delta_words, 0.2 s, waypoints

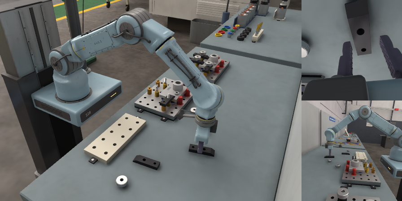R 188 630 678, 0 100 0, -28 0 -96, 41. Base. Camera 667, 0 56 83, 100 0 0

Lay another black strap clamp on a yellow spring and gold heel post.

R down 4 ccw 1 B500499500
